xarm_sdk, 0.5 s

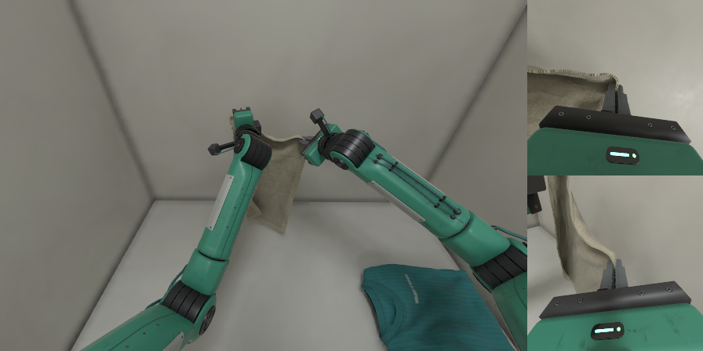R 752 -126 1320, 86 34 -38, 51 -66 55, 3. L 805 74 1381, 97 25 4, -5 4 100, 3. Base. Head 0 38. Camera 143 -2 1664, 79 0 -62, 0 -100 0
right.set_servo_cartesian([751.9, -125.9, 1319.6, 124.6, -47.9, 84.6])
right.set_gripper_position(23)
left.set_servo_cartesian([805.1, 74.3, 1381.4, 87.7, 2.7, 104.1])
left.set_gripper_position(22)
base.move(0.0, 0.0, 0.0)
head.move(-0.1, 37.8)

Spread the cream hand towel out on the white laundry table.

right.set_servo_cartesian([766.1, -128.2, 1347.1, 127.4, -39.2, 87.8])
right.set_gripper_position(0)
left.set_servo_cartesian([808.1, 88.1, 1369.4, 75.1, 11.8, 98.3])
left.set_gripper_position(0)
base.move(0.1, 0.0, 0.0)
head.move(-0.1, 37.9)
